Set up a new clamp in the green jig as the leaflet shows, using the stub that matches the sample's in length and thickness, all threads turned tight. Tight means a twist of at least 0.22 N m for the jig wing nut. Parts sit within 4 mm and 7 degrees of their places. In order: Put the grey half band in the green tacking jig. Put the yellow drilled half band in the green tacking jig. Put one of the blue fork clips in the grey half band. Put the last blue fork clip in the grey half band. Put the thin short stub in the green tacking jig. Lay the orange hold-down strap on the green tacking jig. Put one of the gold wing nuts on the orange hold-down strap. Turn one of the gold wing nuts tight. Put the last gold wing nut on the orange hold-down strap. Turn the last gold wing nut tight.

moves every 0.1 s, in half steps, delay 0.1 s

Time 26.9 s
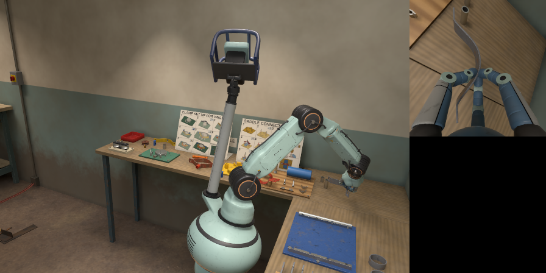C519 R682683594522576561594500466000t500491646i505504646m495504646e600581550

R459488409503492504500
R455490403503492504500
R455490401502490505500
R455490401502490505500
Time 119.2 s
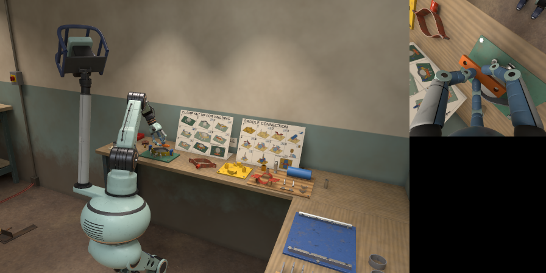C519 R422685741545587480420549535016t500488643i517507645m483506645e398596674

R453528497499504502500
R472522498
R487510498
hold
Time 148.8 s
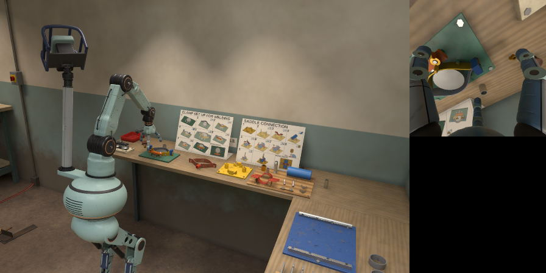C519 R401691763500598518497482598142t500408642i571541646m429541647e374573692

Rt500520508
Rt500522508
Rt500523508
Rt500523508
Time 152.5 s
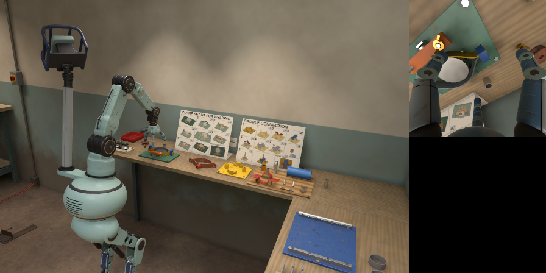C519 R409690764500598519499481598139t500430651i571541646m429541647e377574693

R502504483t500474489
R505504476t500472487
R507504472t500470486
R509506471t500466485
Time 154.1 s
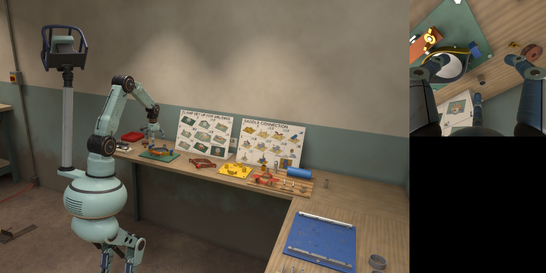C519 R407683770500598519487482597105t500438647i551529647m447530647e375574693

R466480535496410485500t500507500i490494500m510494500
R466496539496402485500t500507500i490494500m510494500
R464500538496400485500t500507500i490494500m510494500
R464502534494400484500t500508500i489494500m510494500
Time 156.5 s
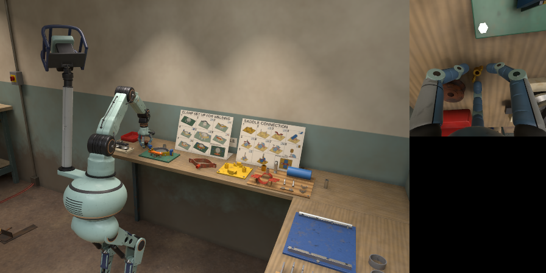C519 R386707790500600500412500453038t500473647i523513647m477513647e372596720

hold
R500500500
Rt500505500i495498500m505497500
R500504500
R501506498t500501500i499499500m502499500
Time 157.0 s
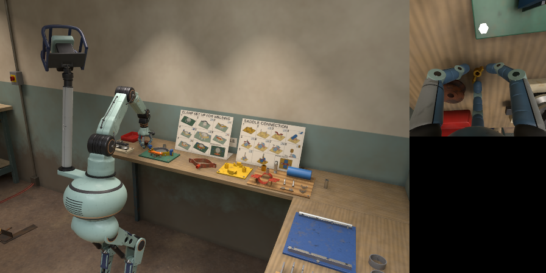C519 R386707790500600500412500453031t500476647i520512647m480512647e372596720

R501504498t500505499i494497498m506497498
R500504500t500508497i491494496m510495496
Rt500510496i489493495m512494495
Rt500498501i503501501m497502501
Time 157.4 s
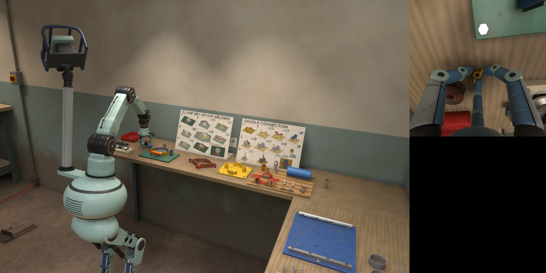C519 R386708790500600500412500453014t500483644i512507644m488507644e372596720

Ri506504503
Rt500496502i504502502m496502502
Rt500501500i496498499m504497499
Rt500506498i491495496m510494496
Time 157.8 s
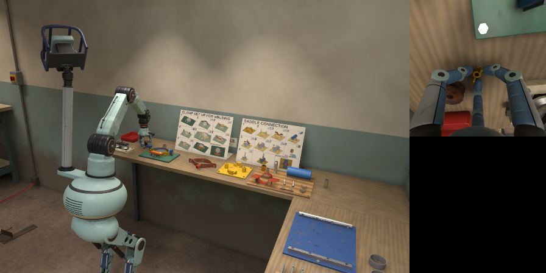C519 R386707790500600500412500453021t500481646i516509645m484510646e372596720

Rt500507497i490495495m510494495
Rt500506498i493496497m508495497
Rm506496498
R500498500
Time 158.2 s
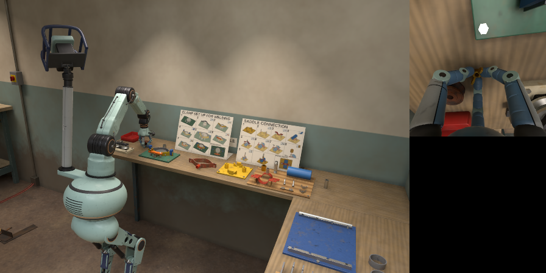C519 R386708790500600500412500453012t500484645i511507644m489506644e372596720

R500492500t500505498
R500484500
R500472500
R500462500
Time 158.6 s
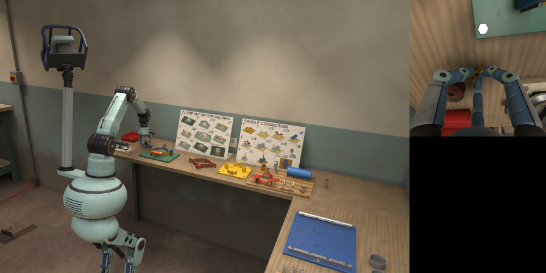C519 R386704790500600500412500453012t500484645i511507644m489506645e372595719

R500452500
R500452500
R500470500
hold
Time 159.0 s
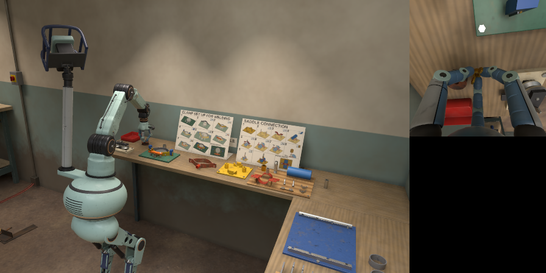C519 R386695790500600500412501453012t500484645i511507644m489506645e371591716

R500500500
hold
R501496498
R512474484500506500500
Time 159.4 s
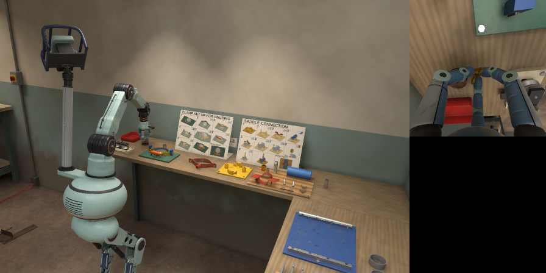C519 R386695790500600500412500453012t500484645i511507644m489506645e371591716

R525452466500512500500
R541446442500522500500
R553452421497530501500
R562464408497536501500
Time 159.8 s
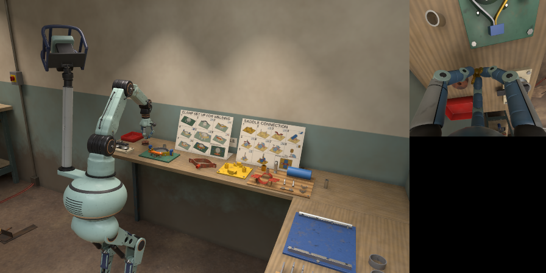C519 R395684778500600500405500467012t500484645i511507644m489506645e373581705

R566478405498538499500
R568490404498540499500i495496498
R567500401498542499500
R566508403498542499500
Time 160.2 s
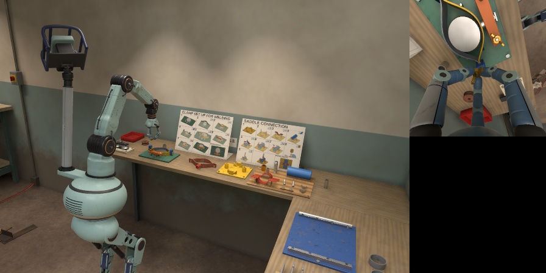C519 R409682757500600500400500497012t500484645i511506644m489506645e376573691

R565514407498540499500
R555524422497534501500
R542532440498524499500
R528532460498516499500
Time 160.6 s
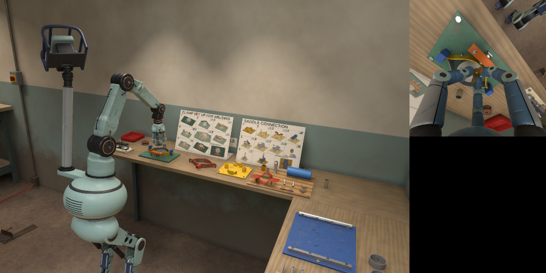C519 R421687739500600500403500523012t500484645i511506645m489506645e379571686

R515524478498510499500
R506514492
R501504498
hold
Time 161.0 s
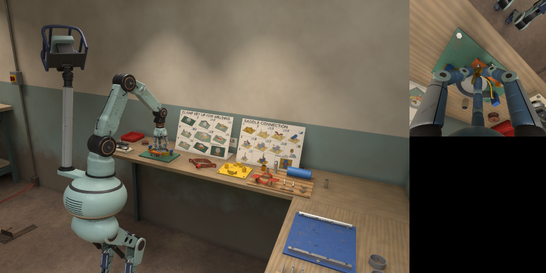C519 R423690736500600499404500527012t500484645i511506645m489506645e381572686

hold
R498504499
R496510498
R496512500499500502500
R497512501501504503500
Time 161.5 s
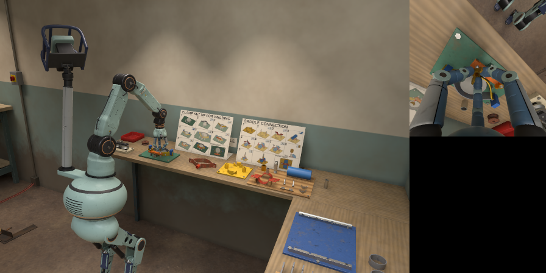C519 R422692736500600499404500527012t500484645i511506645m489506645e381572687

R502510501502522501500
R502506501500544500500
R500504500500554500500
R499504502500554500500
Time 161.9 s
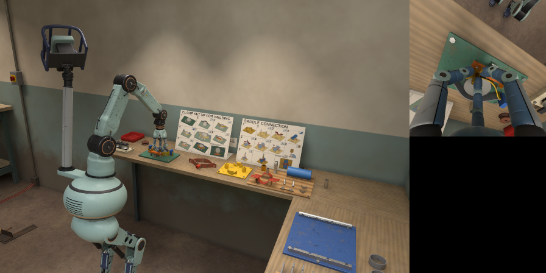C519 R423693736499600500415499552012t500484645i511506645m489506645e382573687

R500502500500554500500
R501502498500554500500i495496497m505495496
R501502498500552500500
R502504501500544500500
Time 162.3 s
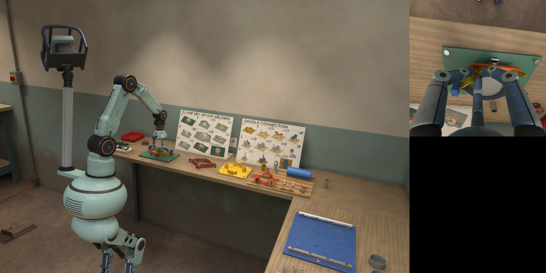C519 R423694736499600500443499582012t500484645i511506645m489506644e382573688

R502506501500530500500
R500506500500516500500
R500504500500510500500
R500502500500514500500
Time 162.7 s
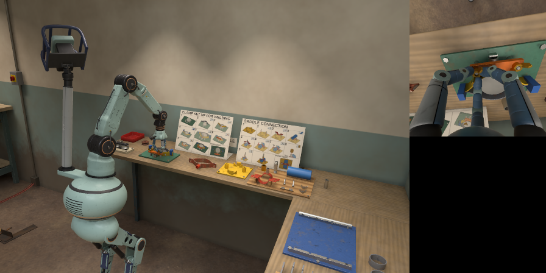C519 R423695737499600500457499590011t500484645i511506644m489506644e382573688

R501502498500542500500
R501502498500574500500
R501502498502594501500
R501502498502600501500
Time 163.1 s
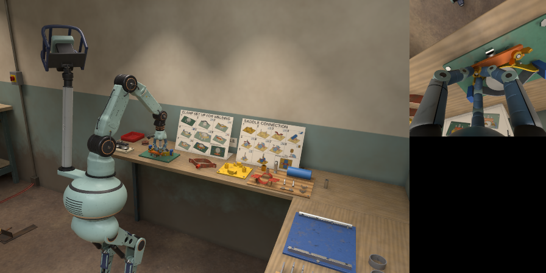C519 R423695737500600501504499600011t500484645i512505644m490507644e382573688

R501502498499602502500
R501502498499594502500
R501502498500558500500i494498497m504493497
R499502497500522500500
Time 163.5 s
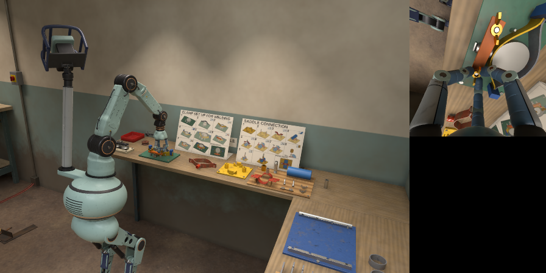C519 R423695736500600501562499578011t500484645i512505644m490507644e382573688

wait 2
Rt500503499i496498498m503495498
Rt500501499i498499499m501498499
Rt500499500i501501500m499500500
Rt500497500i503502500m497501500
R500502500t500495500i504502500m495502500
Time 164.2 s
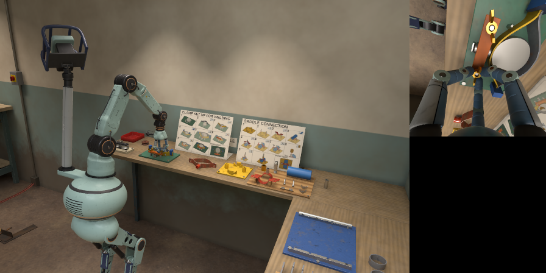C519 R423695736500600501564499577014t500483645i512506644m489508644e382573688

R500502500t500485501i514508501m485507501
Rt500472501i522513502m469516501
Rt500465501i528517503m465518502
Rt500464502i532519502m466518503
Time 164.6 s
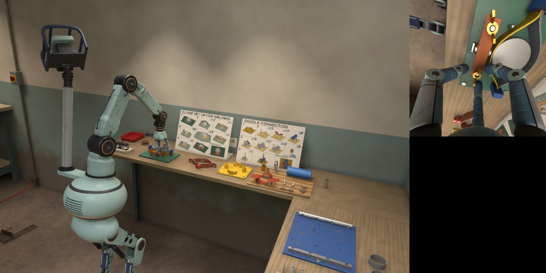C519 R423695736500600501564499577055t500461646i528516646m469519646e382573688

Rt500462500i535521501m469517501
Rt500477500
Rm489507499
Rt500497499i507504498m493504499
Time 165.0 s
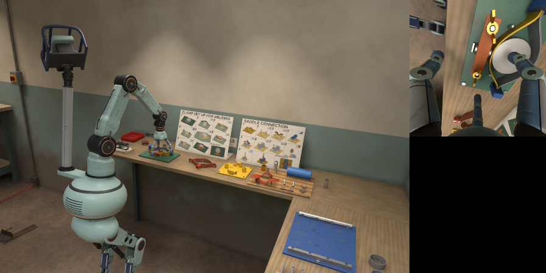C519 R423695736500600501564499577138t500421647i566538648m434538648e382573688

Rt500497499
Rt500496499i503502499
R505484507504500497500t500498500
R515464520508500493500t500501500
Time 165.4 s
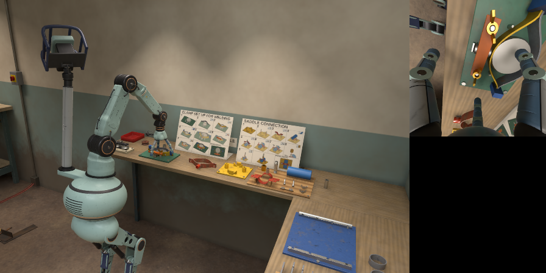C519 R423695736500600501564499577142t500417646i571541647m429541647e382573687

R527458535512500488500
R537468549519500484500t500501500
R536490546516500485500
R525516532509500491500
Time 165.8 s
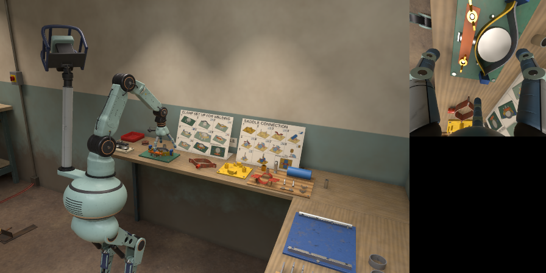C519 R430687745509599512563485576142t500418647i571541647m429541647e381572686

R508520524
R494510526503500499500
R494502531
R507500532
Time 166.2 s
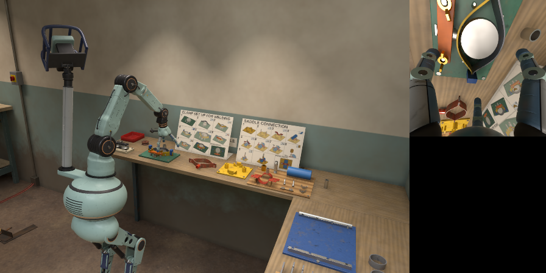C519 R431690751512598515562481576142t500418647i571541647m429541647e382574690

R521500526
R530500517t500503501
R534500503t500504502
R534500490t500505502
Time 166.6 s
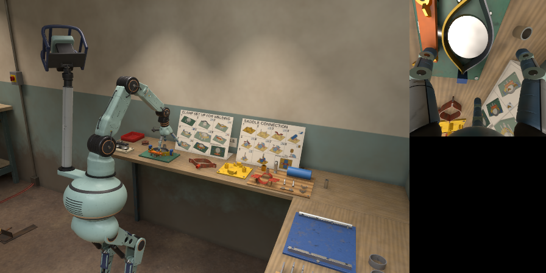C519 R436690756512598515563481576142t500415645i571541647m429541647e385577693

R527500475t500505502
R515502465
R499502464
R484500468
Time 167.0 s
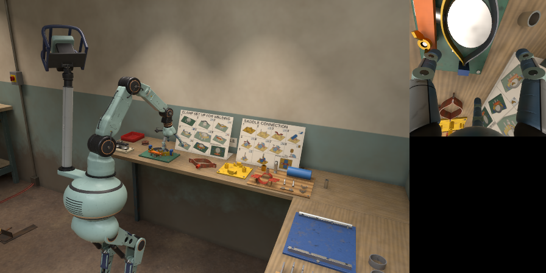C519 R440690751512598515563481575142t500422648i571541647m429541647e386576690

R475500479t500497499
R468500489t500495498
R465500503t500493497
R468500520t500493497
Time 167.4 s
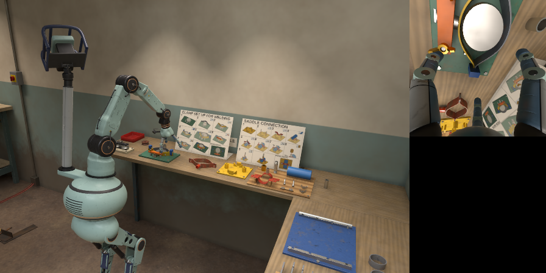C519 R435690747512598515562481576142t500422648i571541647m429541647e383573688

R479500530t500495498
R493500534
R509500533
R522500528t500502501
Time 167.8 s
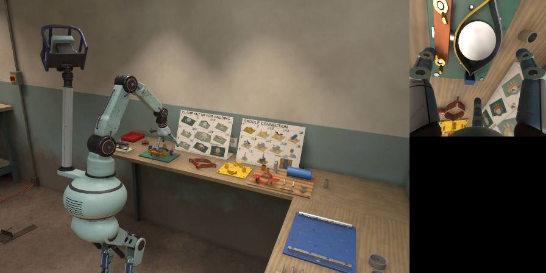C519 R432690753512598515562481576142t500413644i571541647m429541647e383575691

R530500517t500504502
R534500503t500506503
R533500487t500508503
R529502472t500508503
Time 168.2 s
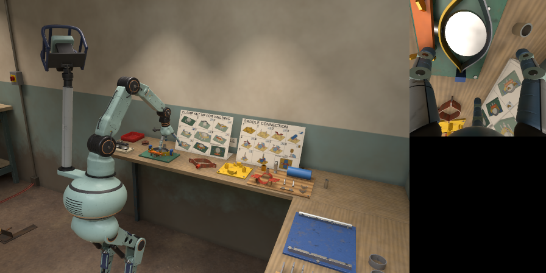C519 R437690756512598515563481575142t500415646i571541647m429541647e386577693

R515502465
R497500465
R483500470t500498499
R475500479t500496499
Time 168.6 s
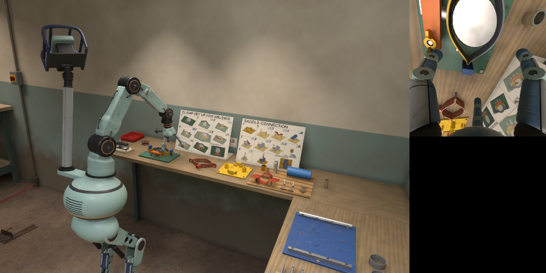C519 R439690749512598515563481575142t500423648i571541647m429541647e385575689

R467500491t500494498
R464500505t500492498
R470500521t500493498
R481500531t500495498
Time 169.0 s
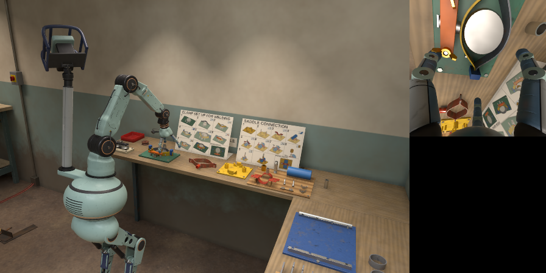C519 R433690748512598515562481576142t500418647i571541647m429541647e382573688

R495500533
R509500533
R521500526t500503501
R530500517t500505502
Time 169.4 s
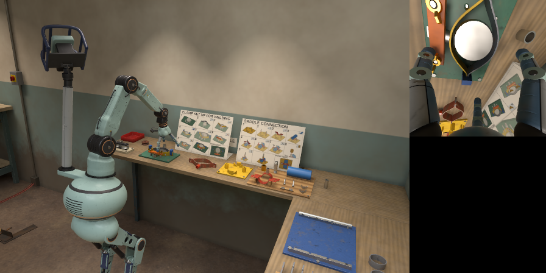C519 R433690754512598515562481576142t500412644i571541647m429541647e384576692

R535500501t500506502
R533500487t500507503
R526502473t500507503
R515502465
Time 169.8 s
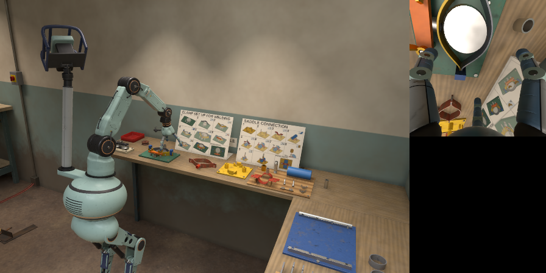C519 R439690754512598515563481575142t500418647i571541647m429541647e387577692

R498500463
R483500470t500498499
R474500481t500496498
R466500493t500494498
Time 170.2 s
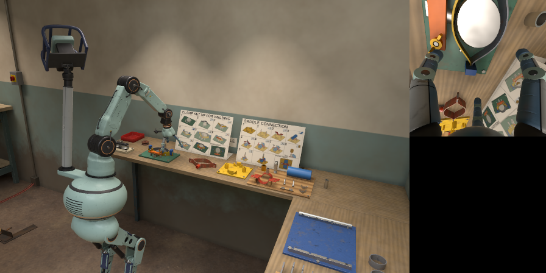C519 R438691748512598515563481575142t500424649i571541647m429541647e384574688

R466500506t500492497
R470500521t500493497
R481500531t500495498
R494500535
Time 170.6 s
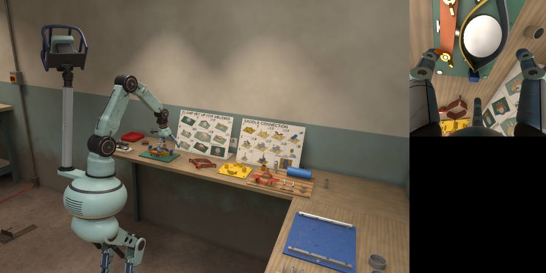C519 R432691750512598515562481576142t500416645i571541647m429541647e382574689

R511500532
R523500526t500503501
R531500515t500505502
R535500501t500507503
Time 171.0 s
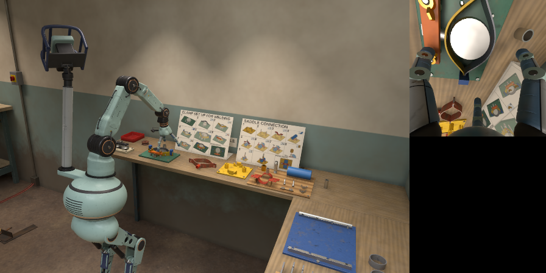C519 R435691756512598515562481576142t500412644i571541647m429541647e385577693

R531500486t500508504
R527502471t500508503
R513500464
R496500462t500501500
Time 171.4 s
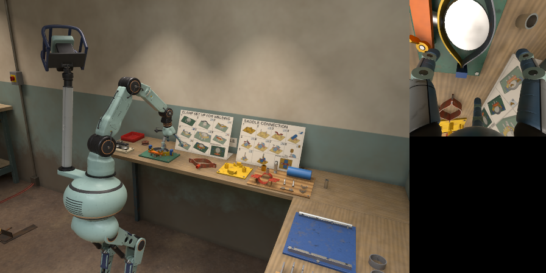C519 R440691752512598515563481575142t500422648i571541647m429541647e387577691

R481500471t500497499
R471500482t500495499
R467502495t500493498
R465500508t500492498
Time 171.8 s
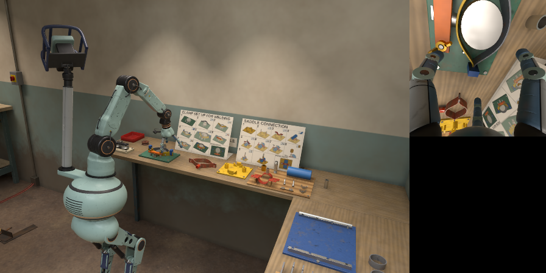C519 R436691747512598515562481576142t500423648i571541647m429541647e383574688

R472500517t500494498
R482500524t500496498
R492500525
R500500524
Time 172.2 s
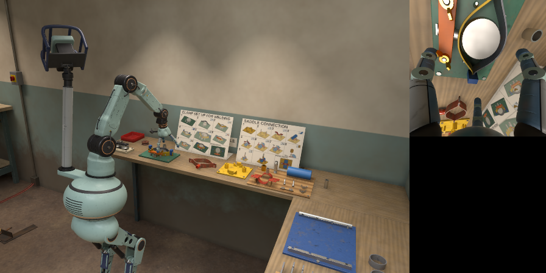C519 R432691750512598515561481577142t500413645i571541647m429541647e382574690

R503500521t500504501
R505500518t500506503
R503498512t500509504
Rt500512505
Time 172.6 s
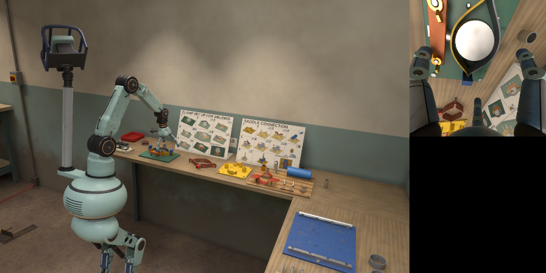C519 R432691753512598515561481577142t500408642i571541647m429541647e383575691

Rt500514506
Rt500516506
Rt500517507
Rt500518507
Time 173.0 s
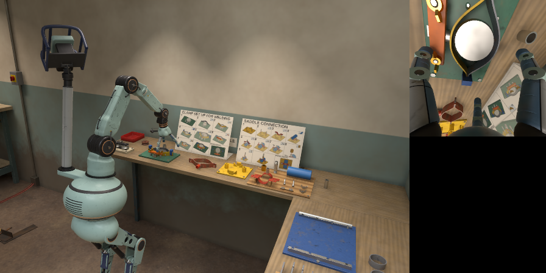C519 R432691753512598515561481577142t500411643i571541647m429541647e383575691

Rt500519507
Rt500519507
Rt500519507
Rt500520506
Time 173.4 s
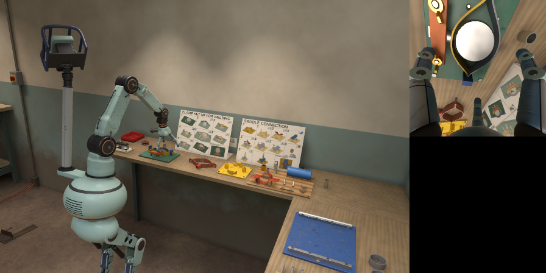C519 R432691752511598514561482577142t500413645i571541647m429541647e383575691

R506498514t500521506
R507500519t500521506
R507500523t500521506
R508498524t500522506
